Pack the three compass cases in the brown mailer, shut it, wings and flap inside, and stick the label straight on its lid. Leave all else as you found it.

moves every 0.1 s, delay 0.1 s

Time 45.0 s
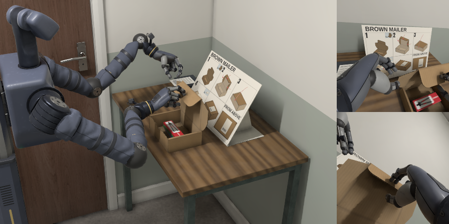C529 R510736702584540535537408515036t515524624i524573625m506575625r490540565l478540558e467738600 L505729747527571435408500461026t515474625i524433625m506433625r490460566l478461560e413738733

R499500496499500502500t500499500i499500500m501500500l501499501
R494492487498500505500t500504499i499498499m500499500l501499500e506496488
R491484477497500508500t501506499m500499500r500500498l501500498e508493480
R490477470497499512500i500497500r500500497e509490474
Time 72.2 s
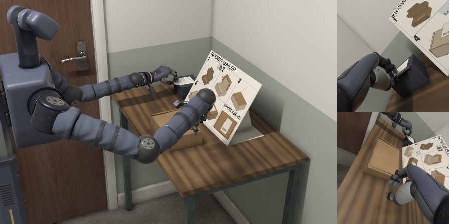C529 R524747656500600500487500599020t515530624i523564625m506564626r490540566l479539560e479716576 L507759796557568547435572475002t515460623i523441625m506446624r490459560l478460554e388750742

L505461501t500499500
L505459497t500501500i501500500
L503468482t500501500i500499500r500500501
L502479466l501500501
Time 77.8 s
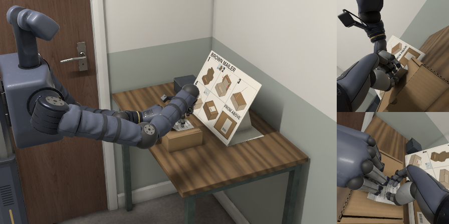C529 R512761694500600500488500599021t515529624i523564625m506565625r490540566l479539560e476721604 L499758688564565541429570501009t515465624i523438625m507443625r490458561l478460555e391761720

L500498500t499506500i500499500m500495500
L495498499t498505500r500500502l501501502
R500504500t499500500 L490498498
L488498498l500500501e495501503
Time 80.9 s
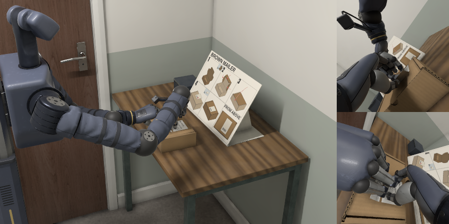C529 R505761692500600500491500600020t515529624i524563625m506564625r490540566l479539560e476723598 L493757687564565541429570501018t514470624i523437625m507437625r490460566l479461560e387762722

L497500500
L493500499
Ri500501500 L491500498
L491500499
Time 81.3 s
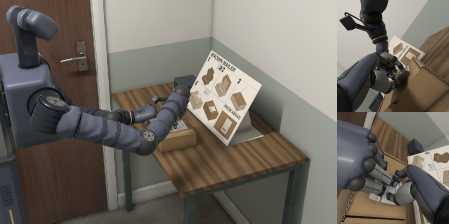C529 R505761692500600500491500600021t515529624i524564625m506564625r490540566l479539560e476723598 L491757686564565541429570501018t514470624i523437625m507437625r490460566l479461560e385762722

Ri500501500 L492499499
Rt500501500 L493499499
Rm500501501 L495500499
hold
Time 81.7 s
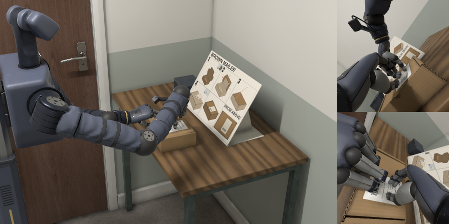C529 R505761692500600500491500600021t515529624i524565625m506564625r490540566l479539560e476723598 L487756686564565541429570501018t515470624i523437625m507437625r490460566l479461560e382763722

hold
Ri500499500
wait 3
Rt500502499
hold
Rm500502501
R500503499i500501500 L500499500
Rt500499501
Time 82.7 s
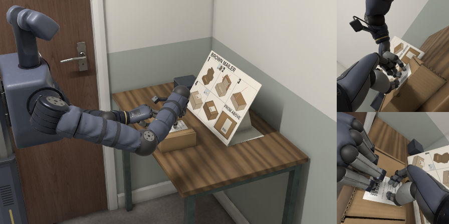C529 R505761693500600501491500600018t515531624i524564625m506563625r490540566l479539560e476723598 L486756686564565541429570501018t515470624i523437625m507437625r490460566l479461560e382763722

L498497504499498501500t500509500i500490500m500491500
L494493511497496503500t500511500i500489500m500489500
R500500500m501503501 L490488517495494505500e501498504
R500493500t500498500 L486484523493491507500e503498504
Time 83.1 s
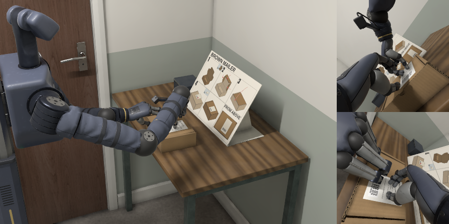C529 R505761692500600501491500600019t515531624i524565625m506564625r490540566l479539560e476723598 L484754689561568542427568496036t514478624i523428625m507428625r490460566l479461560e382763722

R494490498 L485481526492490508500
R483491493m500499500 L484481526492490508500
R476496490m499498499 L485483522493491507500
R474501490 L489487517495493506500
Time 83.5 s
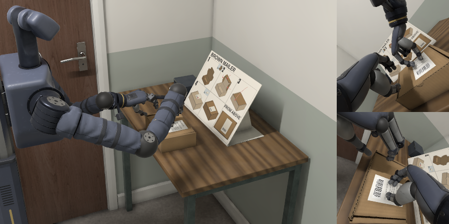C529 R500758691500600500491500600022t515529624i524565625m507566626r490540566l479539560e476723595 L477747700546579541421558478040t514481624i523426625m507426625r490460566l479461560e384763723

R479505492 L493492511497495504500
R489508496 L497496505
R497508499 L500499501
R500508500
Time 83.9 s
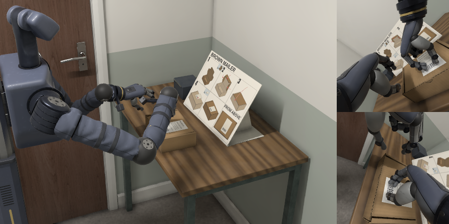C529 R492760688500600500491500600021t515529624i524565625m506565625r490540566l479539560e475727590 L475744704540583540420553471040t514481624i523426625m507426625r490460566l479461560e386762722

R500506500
hold
Rt500501500 L500500500
hold
R500495499500501500500
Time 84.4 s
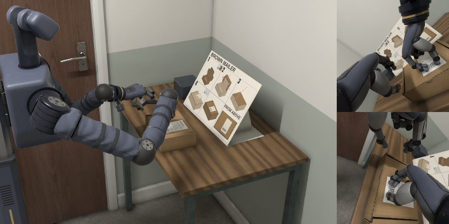C529 R492761688500600500491500600021t515529624i524565625m506564625r490540566l479539560e475727590 L475744704540582540420553471040t514481624i523426625m507426625r490460566l479461560e386762722

R501482497500502500500e505490496
R502475490501506500500t500491500i500509500m500509500
R503479480502512500500t500487500i500512500m500512500
R505484472502517500500m500510500
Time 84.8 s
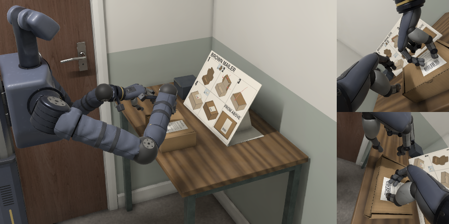C529 R493754685501600501498499600031t515525624i524570625m506570625r490540566l479539560e476724587 L475744704540583540420553471040t514481624i523426625m507426625r490460566l479461560e386762722

R506486470502518500500
R506487470502518500500
R505487471502518499500
R504487471502518499500
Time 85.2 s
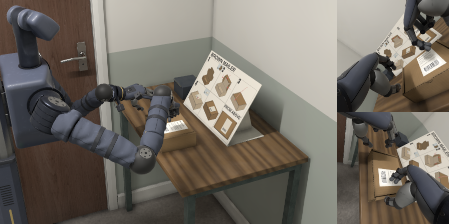C529 R495748672502600504526495596045t515517624i524576625m506577625r490540566l479539560e475724573 L475744704540583540420553471040t514481624i523426625m507426625r490460566l479461560e386762722

R505487471502518500500
R505489474502515500500
R504491480501512500500
R502494488501508500500
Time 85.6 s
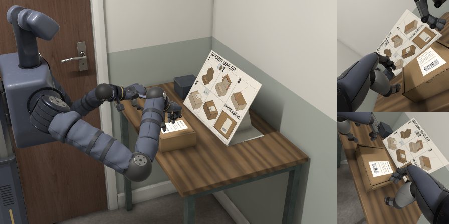C529 R498742659504600507551491586046t515517624i524576625m506577625r490540566l479539560e471722559 L475744704540582540420553471040t514481624i523426625m507426625r490460566l479461560e386762722

hold
R500500499
hold
hold
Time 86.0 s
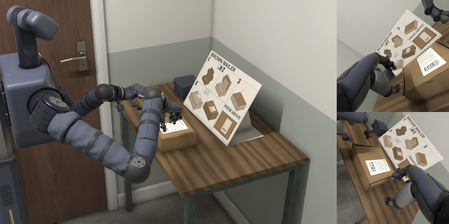C529 R498742658505600508553491584046t515517624i524576625m506577625r490540566l479539560e471722558 L475744704540582540420553471040t514481624i523426625m507426625r490460566l479461560e386762722

hold
hold
hold
hold
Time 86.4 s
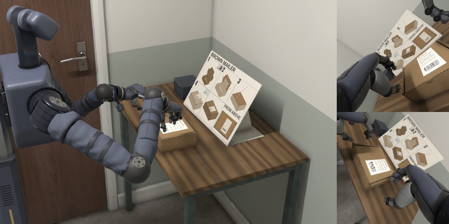C529 R498742658505600508553491584046t515517624i524576625m506577625r490540566l479539560e471722558 L475744704540582540420553471040t514481624i523426625m507426625r490460566l479461560e386762722

hold
hold
hold
hold
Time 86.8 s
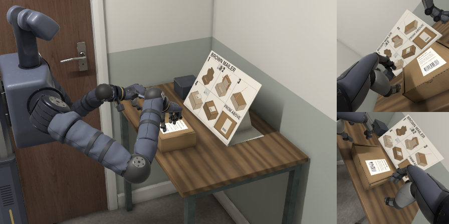C529 R498742658504600508553491584046t515517624i524576625m506577625r490540566l479539560e471722558 L475744704540582540420553471040t514481624i523426625m507426625r490460566l479461560e386762722

done
